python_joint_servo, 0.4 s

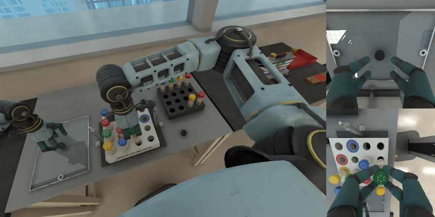R joints 95 27 -94 117 -87 86 96, 363 -33 185, 0 0 -100, -99 13 0, 6, tips 19 -9 130, 19 12 130, -19 13 130, -19 -11 131. L joints 95 46 -118 85 -84 66 28, 523 271 68, 0 0 -100, 99 -15 0, 43, tips 19 29 131, 19 -30 131, -19 -30 131, -19 30 131. Torso joints 738. Base. Camera 120 -32 609, 53 -27 -81, -45 -89 0
right.servo_j([1.652, 0.475, -1.644, 2.036, -1.527, 1.509, 1.684])
right.gripper.move(0.006)
right.move_thumb(0.019, -0.009, 0.130)
right.move_index(0.019, 0.012, 0.130)
right.move_middle(-0.019, 0.013, 0.130)
right.move_ring(-0.019, -0.011, 0.131)
left.servo_j([1.660, 0.796, -2.065, 1.475, -1.459, 1.146, 0.494])
left.gripper.move(0.043)
left.move_thumb(0.019, 0.029, 0.131)
left.move_index(0.019, -0.030, 0.131)
left.move_middle(-0.019, -0.030, 0.131)
left.move_ring(-0.019, 0.030, 0.131)
torso.move(0.738)
base.move(0.000, 0.000, 0.000)

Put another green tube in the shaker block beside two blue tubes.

right.servo_j([1.564, 0.474, -1.734, 2.023, -1.654, 1.426, 1.683])
right.gripper.move(0.000)
right.move_thumb(0.018, 0.001, 0.126)
right.move_index(0.019, -0.006, 0.123)
right.move_middle(-0.019, -0.006, 0.122)
right.move_ring(-0.019, 0.008, 0.122)
left.move_thumb(0.019, 0.030, 0.131)
left.move_ring(-0.019, 0.029, 0.132)
